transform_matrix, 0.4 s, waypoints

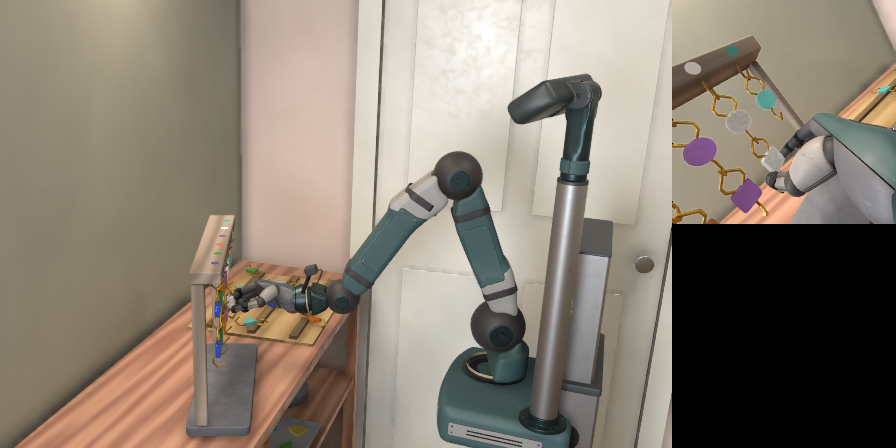R 597 185 157, 60 78 -17, 80 -60 1, 13, tips 15 27 124, 15 67 125, 7 43 69. Base. Camera -97 1491 798, 32 -90 -30, -94 -34 3
matrix: 0.094 0.797 0.596 0.597 0.141 -0.604 0.785 0.185 0.986 0.010 -0.169 0.157; gripper: 0.013; thumb: 0.015 0.027 0.124; index: 0.015 0.067 0.125; middle: 0.007 0.043 0.069
base: 0.000 0.000 0.000

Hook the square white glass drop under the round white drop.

matrix: 0.070 0.796 0.601 0.599 0.127 -0.604 0.787 0.184 0.989 0.021 -0.143 0.156; gripper: 0.000; thumb: 0.015 0.031 0.123; index: 0.015 0.062 0.124
